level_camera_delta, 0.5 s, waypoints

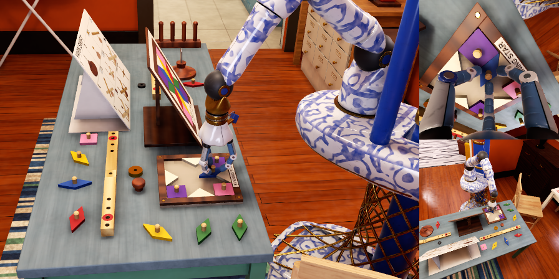R 46 798 1118, 0 100 1, 42 1 -91, 32, tips 0 -24 146, 21 12 146, -21 12 146. Base. Camera 834, 2 54 84, 100 -4 0

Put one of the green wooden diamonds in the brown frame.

R510464462500500500501t500499500i501500500m499501500
